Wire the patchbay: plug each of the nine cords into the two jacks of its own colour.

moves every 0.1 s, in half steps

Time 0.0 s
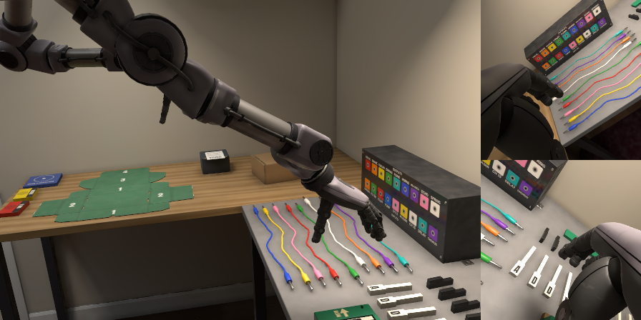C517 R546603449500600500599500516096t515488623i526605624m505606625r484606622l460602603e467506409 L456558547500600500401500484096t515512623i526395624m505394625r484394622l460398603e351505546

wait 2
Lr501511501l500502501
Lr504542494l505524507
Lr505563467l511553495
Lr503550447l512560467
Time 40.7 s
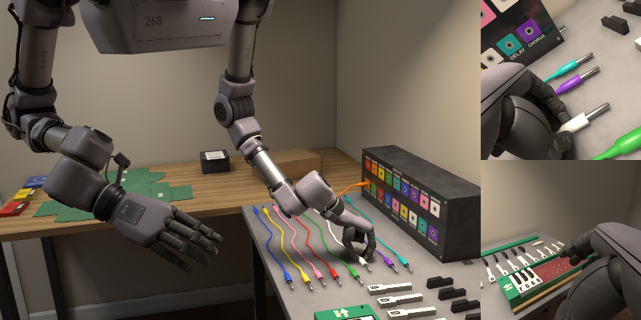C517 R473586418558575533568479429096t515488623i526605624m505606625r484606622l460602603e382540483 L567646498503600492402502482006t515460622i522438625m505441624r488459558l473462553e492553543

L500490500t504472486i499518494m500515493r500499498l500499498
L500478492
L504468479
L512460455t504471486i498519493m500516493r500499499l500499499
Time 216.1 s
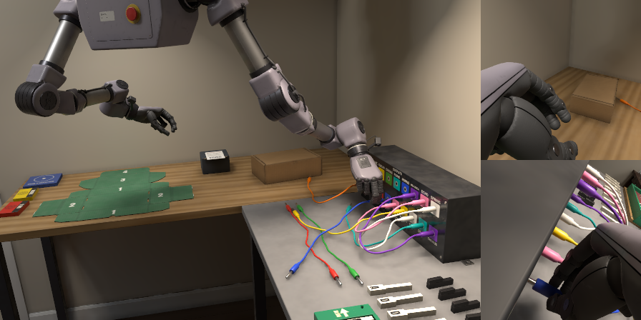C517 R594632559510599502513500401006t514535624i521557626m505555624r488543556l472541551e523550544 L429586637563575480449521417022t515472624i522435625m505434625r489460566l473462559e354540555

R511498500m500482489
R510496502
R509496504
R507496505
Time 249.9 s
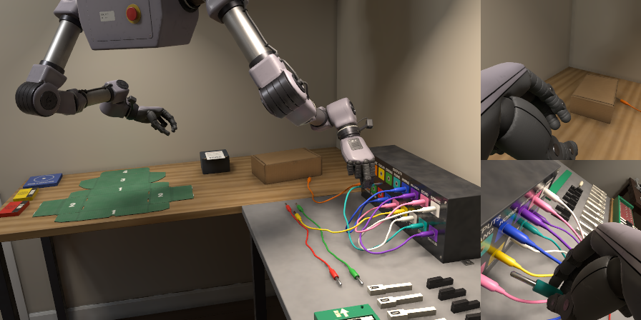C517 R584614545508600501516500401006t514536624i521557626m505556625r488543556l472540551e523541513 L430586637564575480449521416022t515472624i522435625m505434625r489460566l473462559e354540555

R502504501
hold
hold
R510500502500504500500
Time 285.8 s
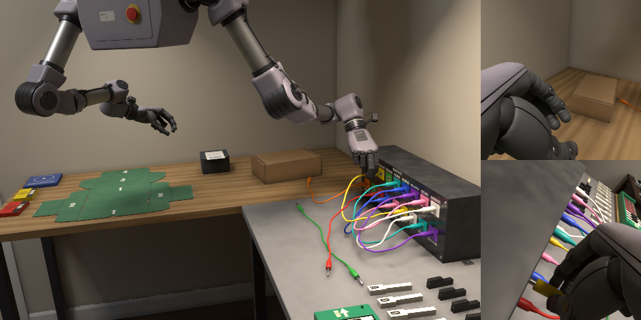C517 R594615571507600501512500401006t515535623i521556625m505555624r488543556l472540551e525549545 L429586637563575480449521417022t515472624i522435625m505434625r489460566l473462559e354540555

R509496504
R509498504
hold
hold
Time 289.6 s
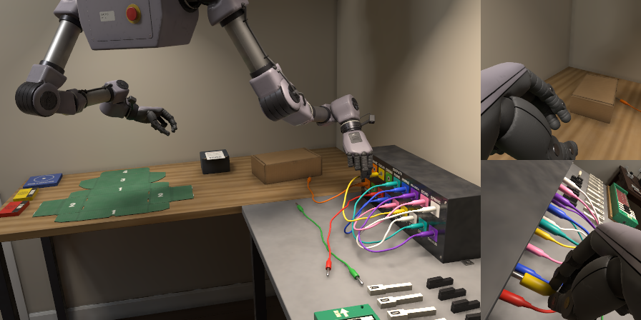C517 R590616571509600501506501400000t514537624i521553625m505552626r489540564l473538557e523549544 L430586637564575480449521417022t515472624i522435625m505434625r489460566l473462559e354540555

Rr500500497l500500498
Ri498478489l500500498
Rm500477486r500500497l500500498
R502500501l500501498
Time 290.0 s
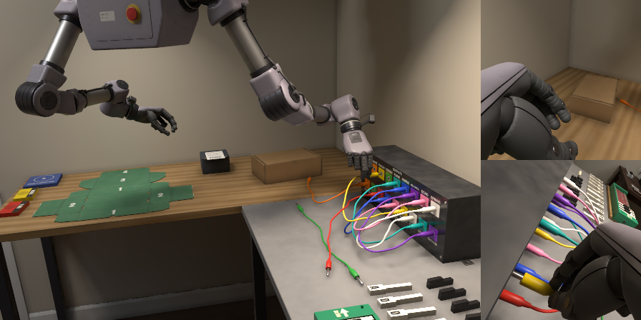C517 R590616571509600501506501400000t514538624i521553625m505552626r489540560l473538554e523549544 L430586637564575480449521417022t515472624i522435625m505434625r489460566l473462559e354540555

R512498503
R520494504t508542476i498477489m500477485r500501498l500501498
R522490505
R524490506
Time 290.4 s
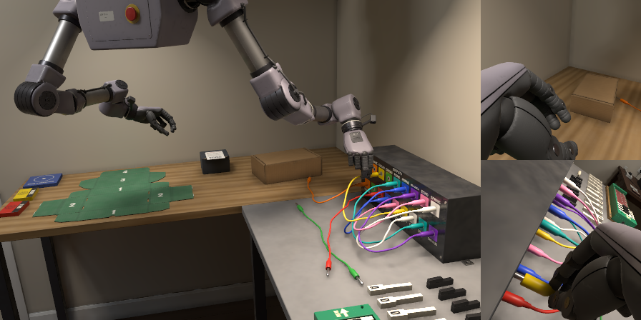C517 R590615571507600501506500400000t514538624i521553626m505552626r488541557l473539552e524549545 L429586637563575480449521417022t515472624i522435625m505434625r489460566l473462559e354540555

R525490507i498476488r500501498l500501499
R525488509
R526488509
R528488510
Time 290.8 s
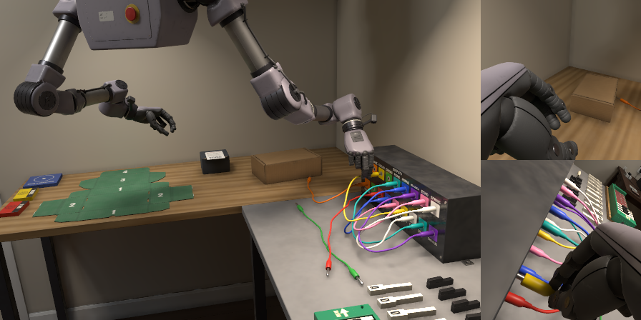C517 R591615571507600501505500400000t514538624i521554626m505552626r488542556l472540551e525549546 L429586637563575480449521417022t515472624i522435625m505434625r489460566l473462559e354540555

R529488508
R531488509
hold
R531488509
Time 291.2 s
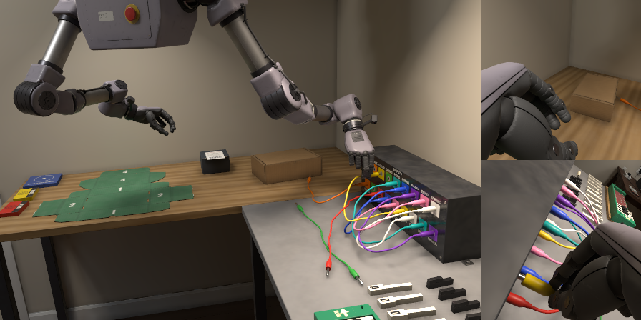C517 R591615571506600500505500400000t513538624i521554626m505552626r488542556l472540551e525549546 L428586637563575480449521416022t515472624i522435625m505434625r489460566l473462559e354540555

hold
hold
R532488507
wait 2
R532486507
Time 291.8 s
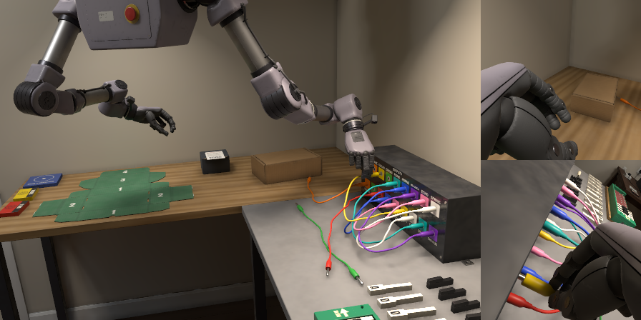C517 R591615571506600500506500400000t513538624i521554626m505552626r488542556l472540551e526548546 L428586637563575480449521416022t515472624i522435625m505434625r489460566l473462559e354540555

R534484508
R533484510
R522490510
R517492512t507539479i498478489m500478486r500501500
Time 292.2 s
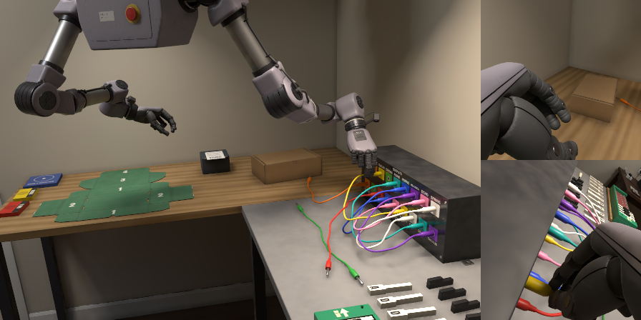C517 R593614571507600501506500400000t514538624i521554626m505552626r488542556l472540551e526548547 L429586637563575480449521416022t515472624i522435625m505434625r489460566l473462559e354540555

R519492511t506535482i498480490m500480488
R518492508
Rt506537480i498479490m500479487r500500501
hold
R518490508t507539479i498478489m500478486
hold
R518492508t507540477i498477488m500477485
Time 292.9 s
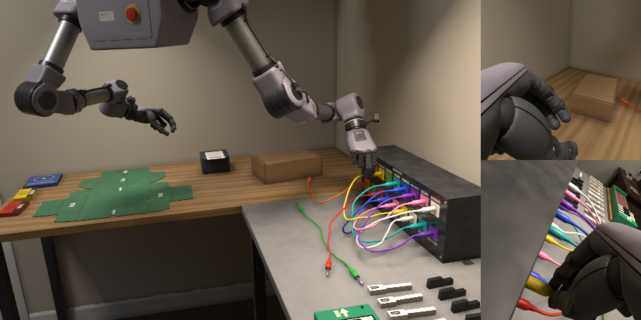C517 R593615571507600501506500400000t514538624i521554626m505552626r488543557l472540551e526548547 L429586637563575480449521416022t515472624i522435625m505434625r489460566l473462559e354540555

R521494507t507541476i498476488
R523496508
R525494509t508542475m500476485r500500499
R526494509
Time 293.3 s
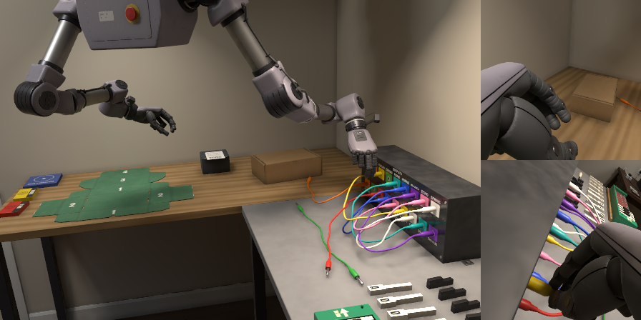C517 R593615571507600500505500400000t513538624i521554626m505552626r488543556l472540551e527548548 L429586637563575480449521416022t515472624i522435625m505434625r489460566l473462559e354540555

R527492508
hold
hold
R513496506t507538478i498478489m500479486r500500501
R499498502t504521491i499492496m500492494r500499504l500499503
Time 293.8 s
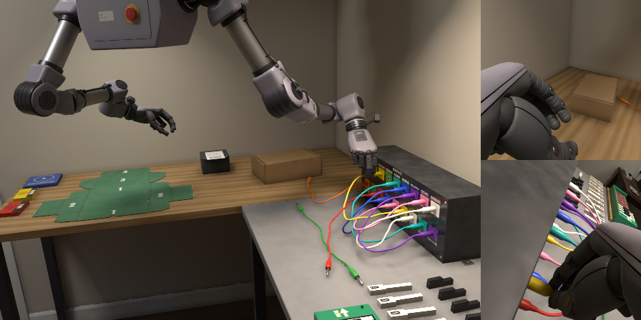C517 R593615571507600500506500400000t513538624i521554626m505552626r488543556l472540551e526548547 L429586637563575480449521416022t515472624i522435625m505434625r489460566l473462559e354540555

R499500502t502498499i501509500m500508498r500497507l501497506
Rt501490501i501514501m500513499r500499506l501498506
Rt501488500i501511499m500512499r500499506l500499505
R501498498t500490501r500500504
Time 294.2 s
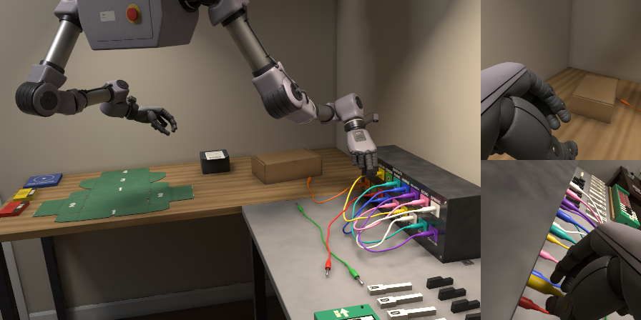C517 R593615572509600501506501400019t515531624i522566626m505564625r489541563l473537558e525549546 L430586637564575480449521417022t515472624i522435625m505434625r489460566l473462559e354540555

Rt500497500i500500499m500502500
hold
R498492499m500499500
R495484498499498502500
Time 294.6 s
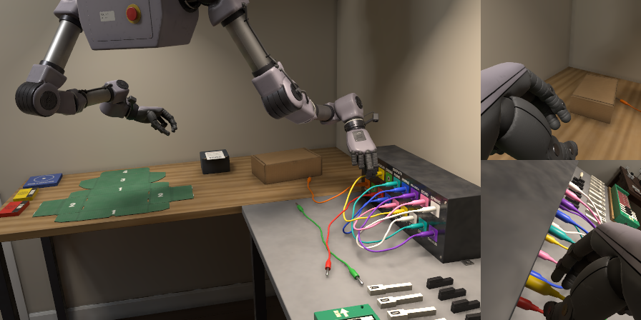C517 R593614571509600501506501400023t515528624i522566625m505566625r489540566l473537559e525549546 L430586637564575480449521417022t515472624i522435625m505434625r489460566l473462559e354540555

R485474495499492502500
R474466491503484503500
R465468485503464512500
R465476480504446526500
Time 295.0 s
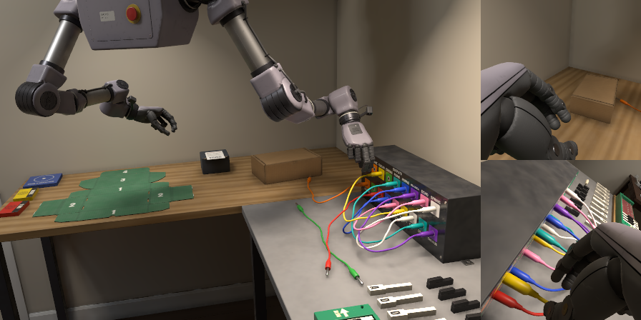C517 R588608570505600503519502402023t515528624i522566625m505566625r489540566l473537559e524548535 L430586637564575480449521417022t515472624i522435625m505434625r489460566l473462559e354540555

R469484482501430538500
R477490483500420546500
R480494485497416551500
R482496486496414553500
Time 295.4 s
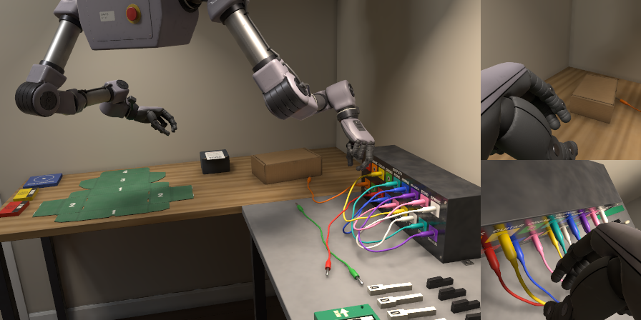C517 R581605566473596497566516426023t515528624i522566625m505566625r489540566l473537559e526543522 L430586637564575480449521417022t515472624i522435625m505434625r489460566l473462559e354540555

R481498488497416551500
R482498486499416552500
R480498485501414553500
R480498485503414549500
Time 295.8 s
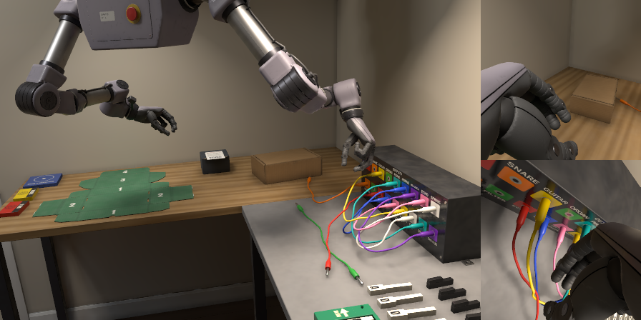C517 R577605562451583474585541468023t515528624i522566625m505566625r489540566l473537559e531538517 L430586637564575480449521417022t515472624i522435625m505434625r489460566l473462559e354540555

R479498484505412548500
R477500483507412549500
R477498483510412548500
R475500482513412545500
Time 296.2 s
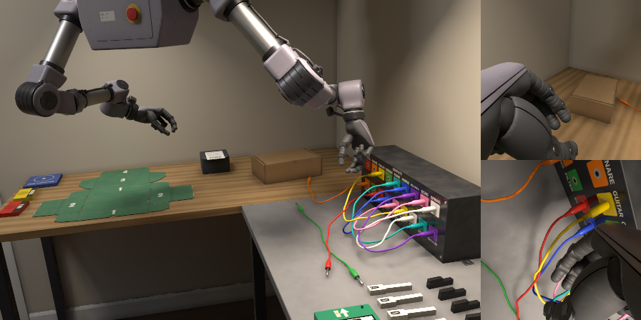C517 R572604557452565441564572527023t515528624i522566625m505566625r489540566l473537559e534534514 L430586637564575480449521417022t515472624i522435625m505434625r489460566l473462559e354540555

R474498480516410544500
R475498478517412542500
R475498478517410542500
R475498478519410541500
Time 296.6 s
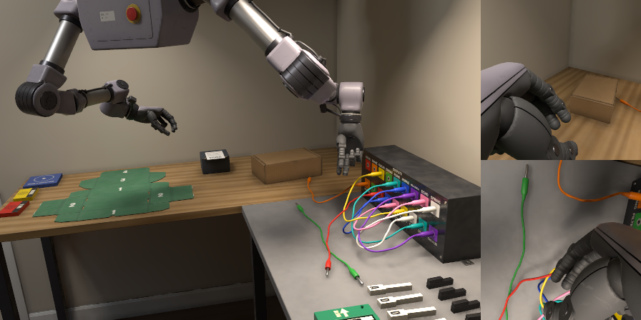C517 R568603553474561425517579559023t515528624i522566625m505566625r489540566l473537559e536529509 L430586637564575480449521417022t515472624i522435625m505434625r489460566l473462559e354540555

R475496476521412537500
R475496472523412538500
R475498472523412538500
R478498471524412539500
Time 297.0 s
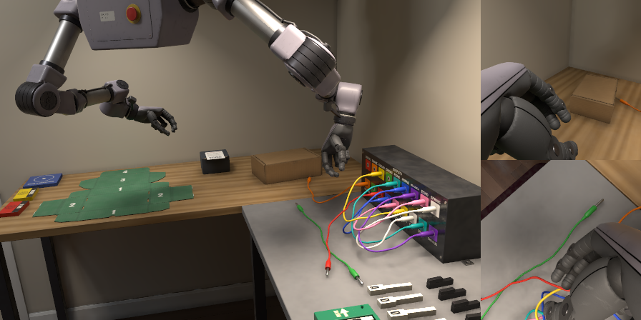C517 R563603547508571430449563559023t515528624i522566625m505566625r489540566l473537559e539522503 L430586637564575480449521417022t515472624i522435625m505434625r489460566l473462559e354540555

R479496469524412539500
R479496467525414542500
R480498465527414542500
R483500464531416544500
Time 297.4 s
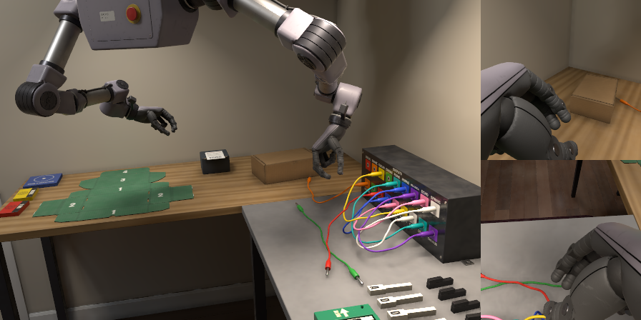C517 R559603541521587456408533521023t515528624i522566625m505566625r489540566l473537559e544511499 L430586637564575480449521417022t515472624i522435625m505434625r489460566l473462559e354540555

R484502462534420543500
R483504460534428543500
R483510460528446536500
R482516462522464529500
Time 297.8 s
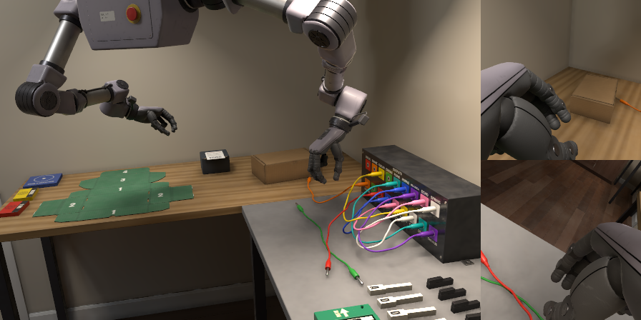C517 R555604534509599486403505475023t515528624i522566625m505566625r489540566l473537559e549500499 L430586637564575480449521417022t515472624i522435625m505434625r489460566l473462559e354540555

R484518471512484518500
R488514482505496509500
R496508494
hold
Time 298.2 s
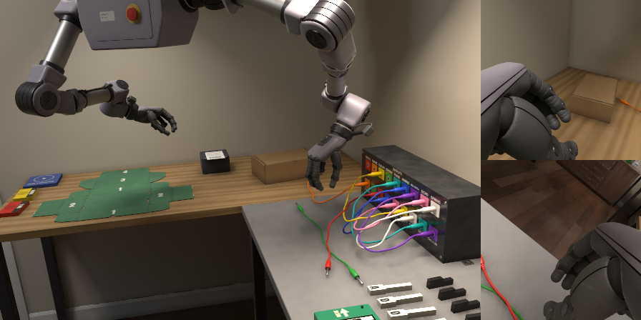C517 R552607530501600492405499469023t515528624i522566625m505566625r489540566l473537559e547501497 L430586637564575480449521417022t515472624i522435625m505434625r489460566l473462559e354540555

hold
R500500500
B499499499
B498492489
B495478472
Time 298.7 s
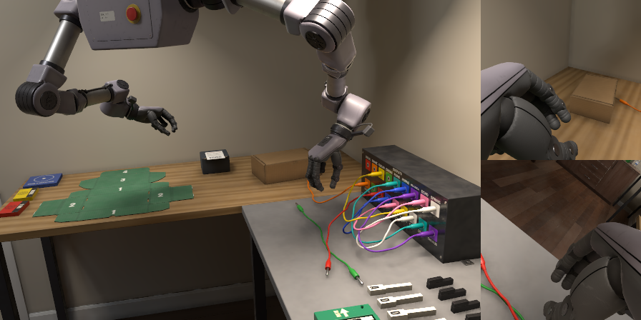C517 R552607529501600492405499470023t515528624i522566625m505566625r489540566l473537559e547502495 L431586637563575480448521417022t515472624i522435625m505434625r489460566l473462559e354540555

B492463454
B489455443
B489454442
B490461450
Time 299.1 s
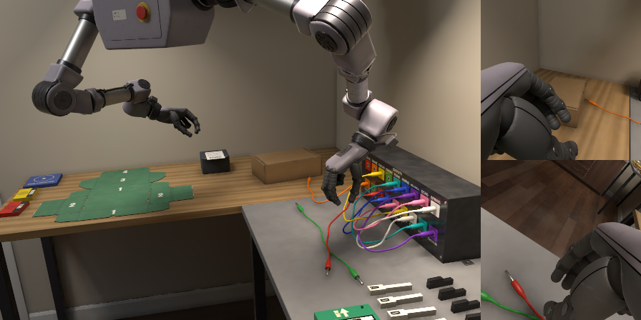C517 R559607499500600492401499484023t515528624i522566625m505566625r489540566l473537559e548502467 L455586624560575470437521426022t515472624i522435625m505434625r489460566l473462559e367540555

B494474468
hold
hold
hold
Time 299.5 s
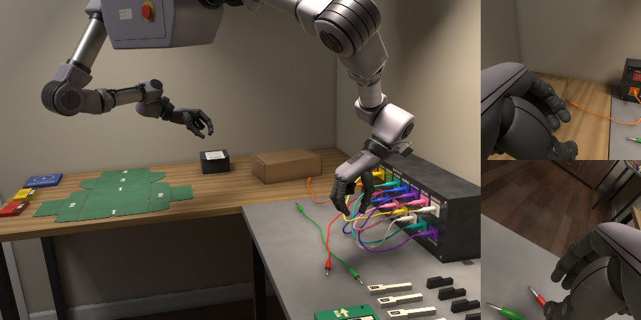C517 R560607488500600492400499490023t515528624i522566625m505566625r489540566l473537559e548502456 L463586618558575467432521429022t515472624i522435625m505434625r489460566l473462559e372540554

hold
hold
hold
R500502500
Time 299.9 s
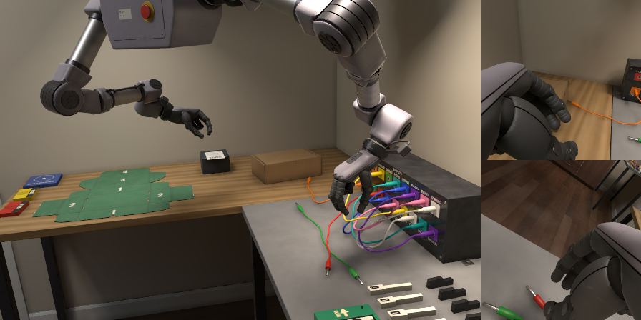C517 R560607488500600492401499490023t515528624i522566625m505566625r489540566l473537559e548502457 L463586619558575467433521429022t515472624i522435625m505434625r489460566l473462559e371540554

R500508500
R502528500
R502552498
R500580500
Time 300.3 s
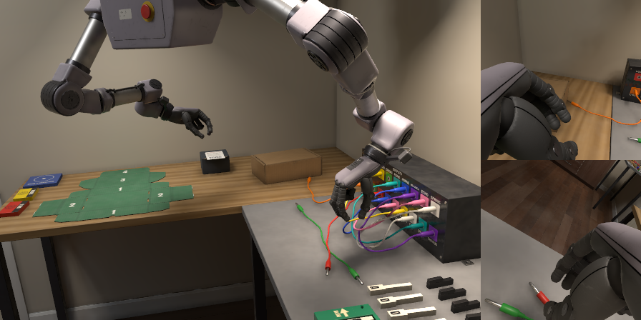C517 R561613488500600492400499490023t515528624i522566625m505566625r489540566l473537559e541512457 L463586619558575467433521429022t515472624i522435625m505434625r489460566l473462559e371540554

R500594500
R497594504
R498578502498500500500
R500550500
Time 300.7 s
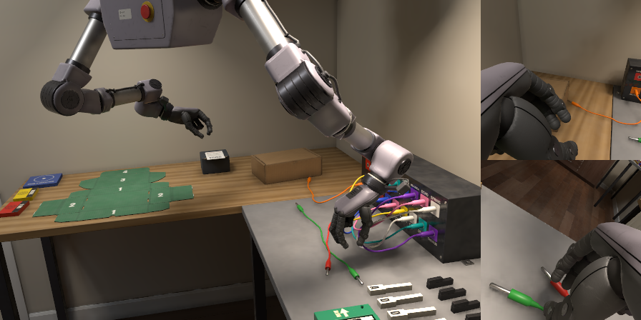C517 R560631488499600492400498490023t515528624i522566625m505566625r489540566l473537559e530534469 L463586619558575467433521429022t515472624i522435625m505434625r489460566l473462559e372540554

R500532500
R500514500
hold
hold
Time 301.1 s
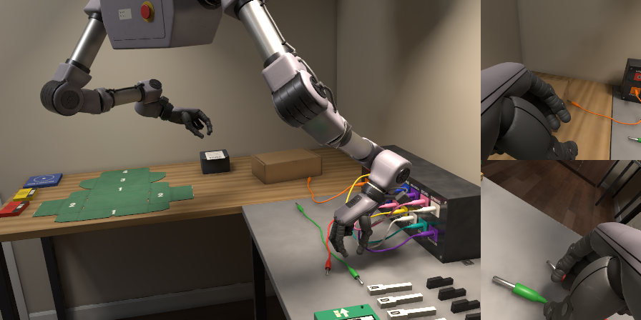C517 R560635488499600491400498490023t515528624i522566625m505566625r489540566l473537559e528538473 L463586619558575467433521429022t515472624i522435625m505434625r489460566l473462559e371540554

R501510494500496500500
R498520487500492500500
R495530483500490500500
R496536481500488500500
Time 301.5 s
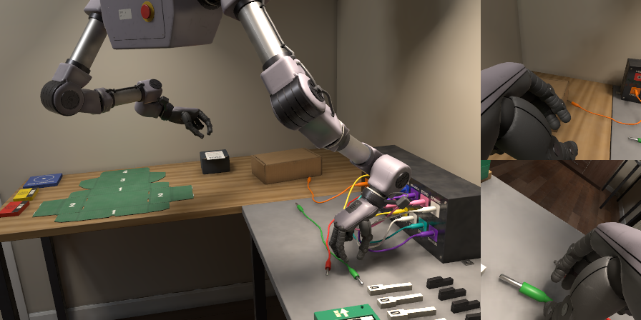C517 R560639486499600491401498486023t515528624i522566625m505566625r489540566l473537559e527540476 L463586619558575467433521429022t515472624i522435625m505434625r489460566l473462559e371540554

R498536487500490500500
R497530493
R498522498
R500516500
